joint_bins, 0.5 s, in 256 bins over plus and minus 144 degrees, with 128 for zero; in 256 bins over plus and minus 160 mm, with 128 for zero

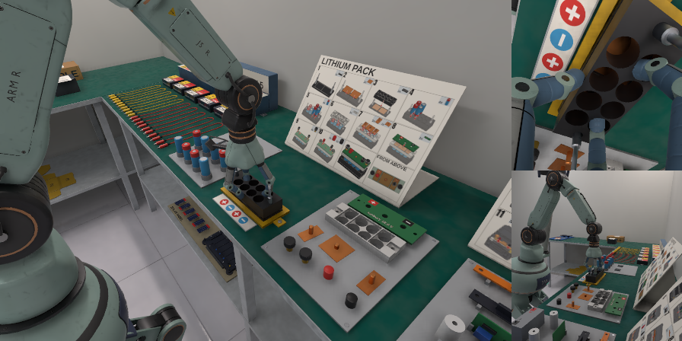R joints 2 13 119 1 36 -1, 390 -16 38, 2 0 -100, 100 -3 1, 53, tips 0 -22 146, 35 21 146, -35 21 146. Torso joints 178. Base. Camera 73 -491 490, 48 67 -57, 79 -62 -5

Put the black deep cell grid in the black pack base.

128 128 128 128 128 128 136 128 106 131 151 139 132 105 139 132 128 128 128 128
